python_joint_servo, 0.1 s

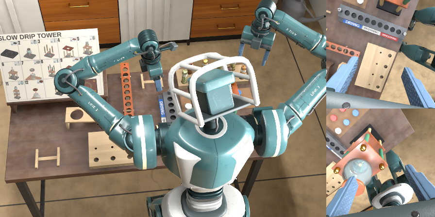R joints 131 52 -96 105 -49 109 -94, 345 -220 459, -14 7 -99, -45 -89 0, 78. L joints 107 46 -68 121 -60 103 0, 318 136 414, 1 -15 -99, -99 -11 0, 72. Torso joints 413. Base. Camera -739 278 1708, 58 -9 -81, -12 -99 3
right.servo_j([2.288, 0.914, -1.681, 1.841, -0.847, 1.898, -1.633])
right.gripper.move(0.078)
left.servo_j([1.864, 0.801, -1.189, 2.120, -1.054, 1.796, -0.003])
left.gripper.move(0.072)
torso.move(0.413)
base.move(0.000, 0.000, 0.000)

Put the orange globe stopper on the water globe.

right.servo_j([2.283, 0.969, -1.688, 1.805, -0.892, 1.960, -1.713])
right.gripper.move(0.110)
